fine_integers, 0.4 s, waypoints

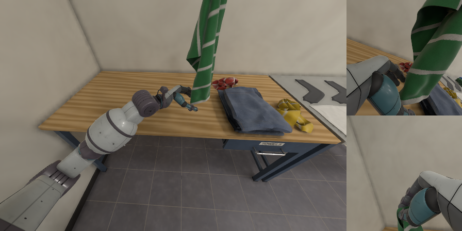R 741 -90 1429, 19 87 -45, 90 2 43, 0, tips 20 48 153, 30 65 155, 6 59 154. L 705 -56 963, 6 -88 -46, -100 -2 -8, 75, tips 21 -10 153, 30 -106 155, 6 -106 154. Base. Head 5 45. Camera 236 7 1325, 70 6 -71, 9 -100 0
74059,-8975,142925,-14185,-18847,-13196,0,2023,4765,15300,2979,6483,15525,624,5932,15374,70484,-5574,96290,15552,-16005,10246,7524,2114,-1046,15314,2991,-10580,15459,564,-10641,15449,0,0,0,875,7854

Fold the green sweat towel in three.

74060,-8971,142877,-14178,-18856,-13230,0,2475,7693,14075,2833,4325,14547,697,5170,14951,69580,-5465,98057,15548,-16011,10235,6233,2120,-1689,15314,2988,-9791,15459,567,-9857,15452,-10,33,-1,877,7854
